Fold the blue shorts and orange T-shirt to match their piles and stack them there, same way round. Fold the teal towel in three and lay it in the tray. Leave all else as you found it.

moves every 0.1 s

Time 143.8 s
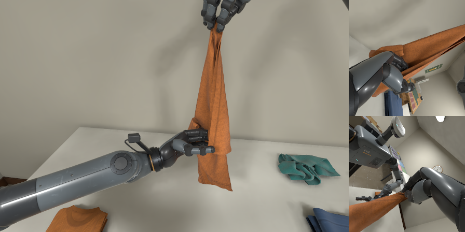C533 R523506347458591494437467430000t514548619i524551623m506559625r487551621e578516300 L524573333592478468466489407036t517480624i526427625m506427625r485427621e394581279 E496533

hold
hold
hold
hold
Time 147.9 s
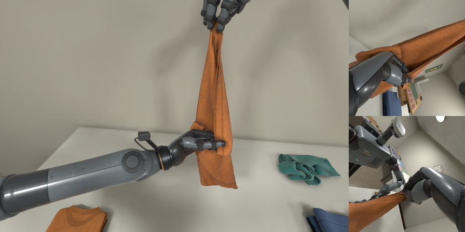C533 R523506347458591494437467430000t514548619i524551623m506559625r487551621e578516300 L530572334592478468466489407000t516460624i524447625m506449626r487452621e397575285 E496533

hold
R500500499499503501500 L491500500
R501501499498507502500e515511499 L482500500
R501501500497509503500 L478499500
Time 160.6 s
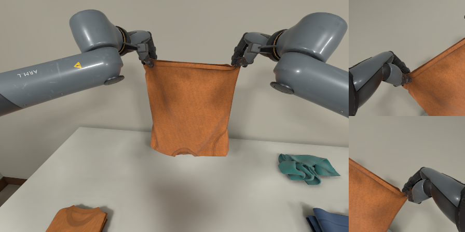C533 R548535381481581556499443582000t514549619i524553624m506559626r487550621e618547274 L483535389524582552477557421000t516460624i524447625m506449625r487452621e397535287 E496533

R499509525503499495500 L500508525503501500500
R499510525503499497500 L499510526
R500513527503499499500 L499514528502500500500
R501518528503500500500 L500517528503500500500
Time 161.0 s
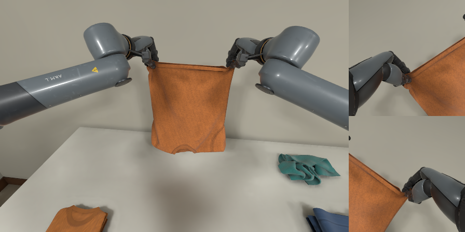C533 R548540393483579559496440580000t514549619i524553624m506559626r487550621e614552282 L483541401524580555476559423000t516460624i524447625m506449625r487452621e403540292 E496533

R502522528 L500521528503500499500
R501523525502500500500 L500523525503499499500
R500523519503500500500 L499524519503499500500e508516507
R500524511503500500500 L499524511503500500500e503515503
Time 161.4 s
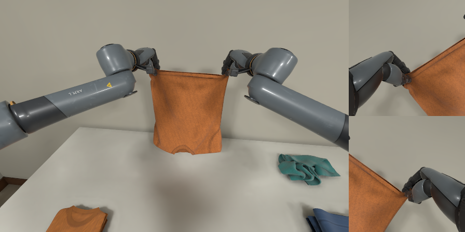C533 R548552403483578561496438578000t514549619i524553624m506559626r487550621e610559286 L483552410524578558477562425000t516460624i524447625m506449625r487452621e407547296 E496533

R500524501 L499524501
R499525491e505512492 L499525492
R498524483501501500500e509510486 L498524483
R498526477 L497526477
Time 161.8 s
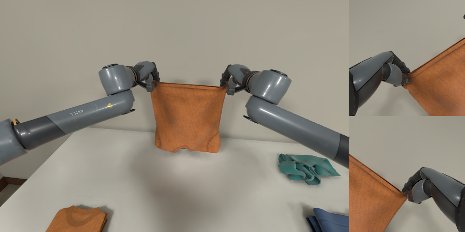C533 R548563398484577562496437577000t514549619i524553624m506559626r487550621e612565283 L482562406524577559477563426000t516460624i524447625m506449625r487452621e404554295 E496533

R497525475500500500500 L496525475
R497525476 L497524475
R497524476499500500500 L497524476499500500500
R497523475498500500500 L497523476
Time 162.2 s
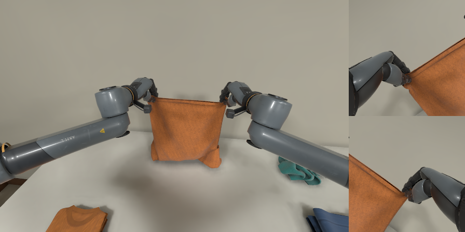C533 R546572389484577562496437577000t514549619i524553624m506559626r487550621e616570275 L481572397524578558477563426000t516460624i524447625m506449625r487452621e398563289 E496533

R497522474 L497522475498500500500
R497521474499500500500e509502482 L497521473
R497521474498500500500e508501482 L497521473499500501500e486507485
R497522474 L497522474498500501500
